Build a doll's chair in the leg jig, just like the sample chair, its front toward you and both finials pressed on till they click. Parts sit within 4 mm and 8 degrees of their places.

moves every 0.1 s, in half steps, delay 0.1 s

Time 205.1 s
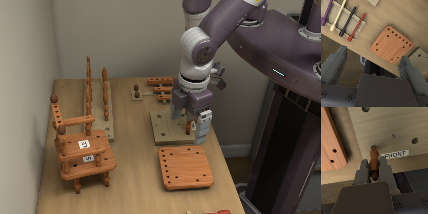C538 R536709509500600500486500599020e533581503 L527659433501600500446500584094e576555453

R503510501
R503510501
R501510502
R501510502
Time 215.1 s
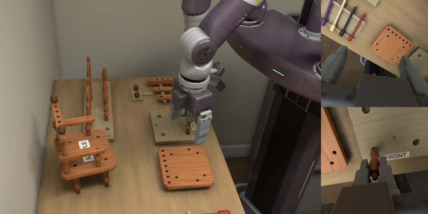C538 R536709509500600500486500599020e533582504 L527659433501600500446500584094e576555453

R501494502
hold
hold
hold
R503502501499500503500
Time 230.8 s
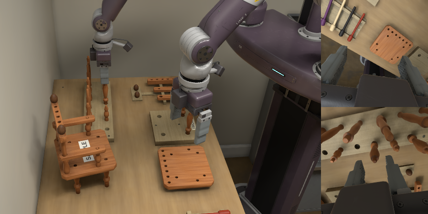C538 R460700548500600500485500599040e503588549 L527659433501600500446500584094e576555453

R504516500
R504536500
R504546500
R502544499
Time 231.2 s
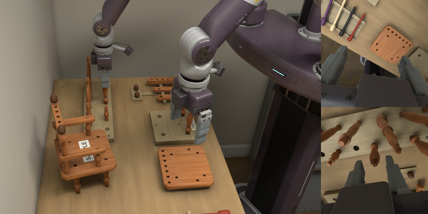C538 R460705548500600500485500599040e503591549 L527659433501600500446500584094e576555453

R503538501
R503528501
R504516500
R502506499498500501460
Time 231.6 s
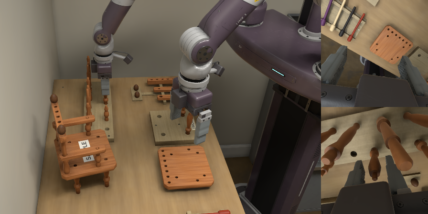C538 R460713548500600500485500599040e501598549 L527659433501600500446500584094e576555453

R502500499
hold
hold
R502496499
R504478500
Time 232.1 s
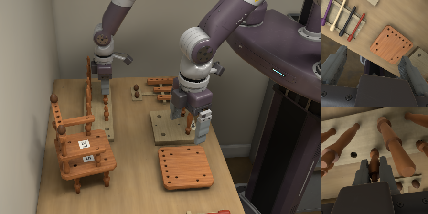C538 R460713548500600499485501599020e501599550 L527659433501600500446500584094e576555453

R504456500
R510438494
R520434487
R544452469
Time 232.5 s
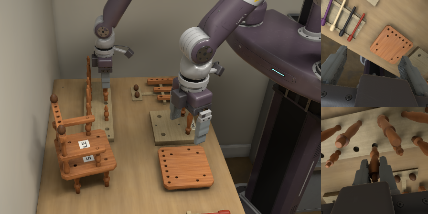C538 R461704547499600499486500599020e503592549 L527659433501600500446500584094e576555453

R569478451
R586494436
R596500429
R600502429
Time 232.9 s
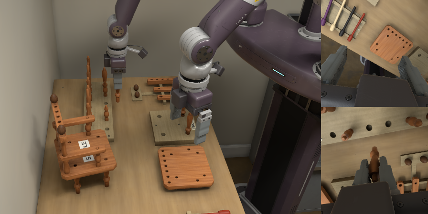C538 R475700536499600500485500599020e508581543 L527659433501600500446500584094e576555453

R600502429
R600502429
R600504429
R596504431
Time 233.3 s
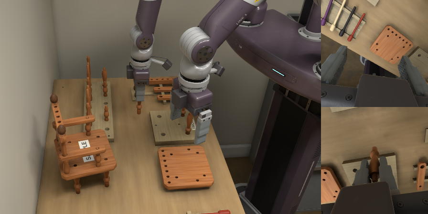C538 R495701521499600500485500599020e515577530 L527659433501600500446500584094e576555453

R591504434
R575510445
R558520456
R534526474500500500500
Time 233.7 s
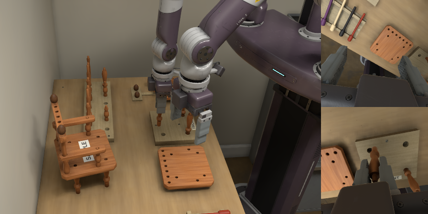C538 R512703508500600500485500599020e523576517 L527659433501600500446500584094e576555453

R517526489
R505516497
hold
R502498499500500500500
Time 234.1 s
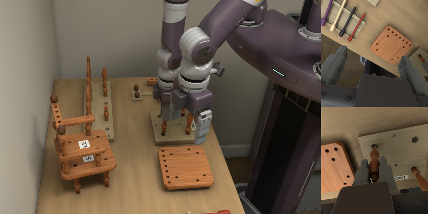C538 R515707506500600500485500599020e524580512 L527659433501600500446500584094e576555453

hold
hold
R501500502
R501504502
R501508502
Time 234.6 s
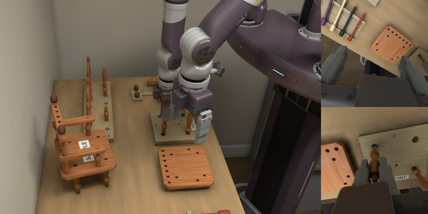C538 R515707505500600500485500599020e524581512 L527659433501600500446500584094e576555453

R501508502
R501508502
R503510501
R503510501
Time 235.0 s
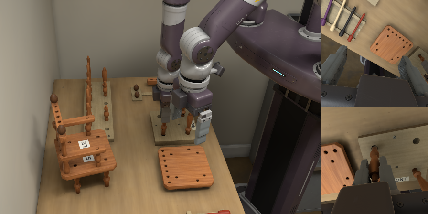C538 R515709506500600500485500599020e524582511 L527659433501600500446500584094e576555453

R501510502
R501508502
R501508502
R503508501
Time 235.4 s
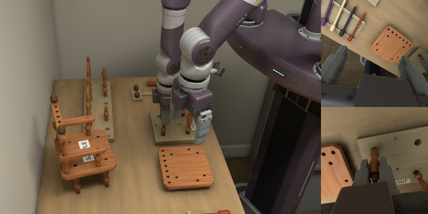C538 R515712506500600500485500599020e523585511 L527659433501600500446500584094e576555453

R503506501
hold
hold
hold
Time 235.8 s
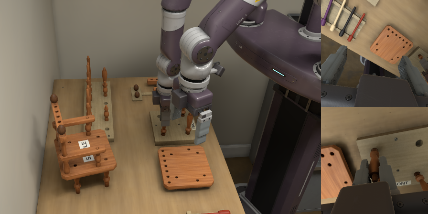C538 R515713506500600500485500599020e523586511 L527659433501600500446500584094e576555453

hold
R501498502500500500516
hold
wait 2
R502486499
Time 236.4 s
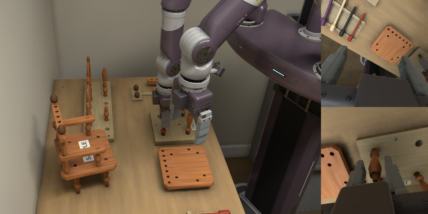C538 R515713506500600500485500599036e523586511 L527659433501600500446500584094e576555453

R503464501
R503442501
R502426503
R490434515502500499504
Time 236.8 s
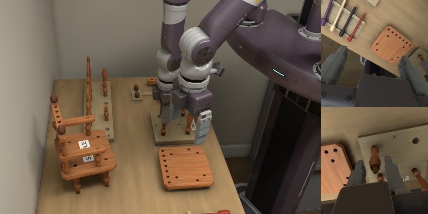C538 R515707506500600499485500599036e525580512 L527659433501600500446500584094e576555453

R472462536
R449486560
R430498580
R417502594500500500500
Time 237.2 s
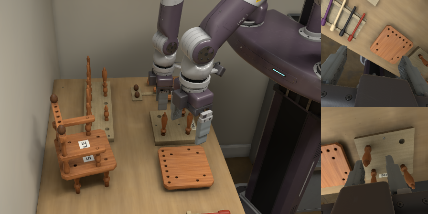C538 R509698512500600500485500599040e523572520 L527659433501600500446500584094e576555453

R416502597
R415502598
R416502599
R415502598
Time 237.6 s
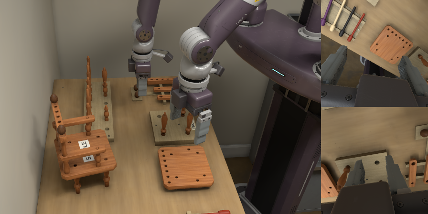C538 R492698532501600499485501599040e513574537 L527659433501600500446500584094e576555453

R415504598
R415504598
R415502598501500502500
R421502592
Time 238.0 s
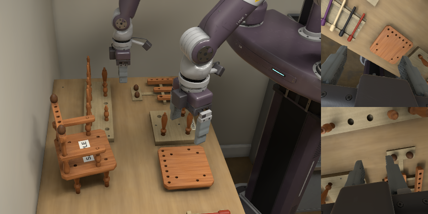C538 R474699553501600499485501599040e507580553 L527659433501600500446500584094e576555453

R431502582
R446500564
R462498544
R480498525
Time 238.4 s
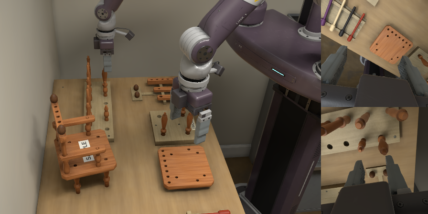C538 R459700570501600499485501599040e504589563 L527659433501600500446500584094e576555453

hold
R499498503
hold
hold
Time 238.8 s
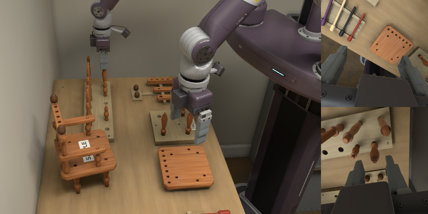C538 R456700573500600500485500599040e503591565 L527659433501600500446500584094e576555453

R504516500
R504534500
R504546500
R503544501
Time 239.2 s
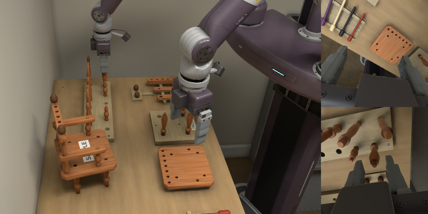C538 R456705573500600500485500599040e502594565 L527659433501600500446500584094e576555453

R504538500
R503528498
R502516499
R502506499501500502460
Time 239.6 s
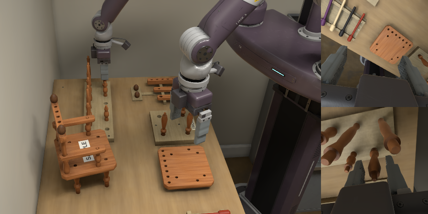C538 R457713573500600500485500599040e501601565 L527659433501600500446500584094e576555453

hold
hold
hold
R503494501
R503478501
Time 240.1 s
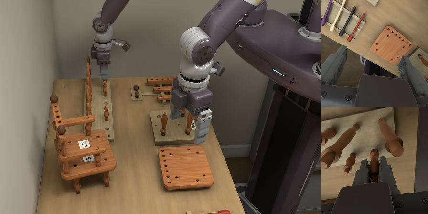C538 R457714573500600500485500599020e501602565 L527659433501600500446500584094e576555453

R503456498
R510438494
R522434486
R544452469499500498500
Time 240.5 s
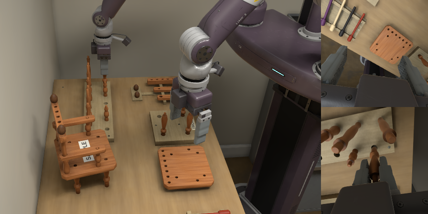C538 R457706573499600500485500599020e502595565 L527659433501600500446500584094e576555453

R567478452
R586494436
R597500428
R601502426
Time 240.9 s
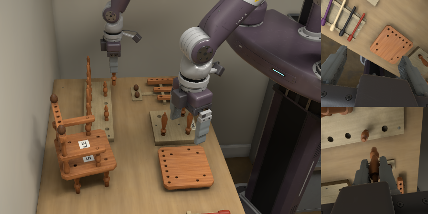C538 R469700564499600500485500599020e506583560 L527659433501600500446500584094e576555453

R601502426
R601504426
R601504426
R596504431
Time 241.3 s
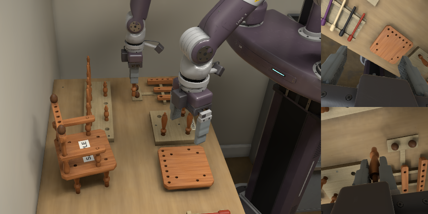C538 R489701548499600500486500599020e511577549 L527659433501600500446500584094e576555453

R589504434
R575510445e529508445 Le499500498
R557520459e515518453 Le501500497
R534524474e499524464 Le501502497
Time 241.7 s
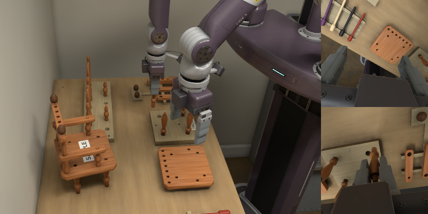C538 R507703534500600500485500599020e516576536 L527659433501600500446500584094e576555453

R516524487
R506516494
R504506500500500500500
hold
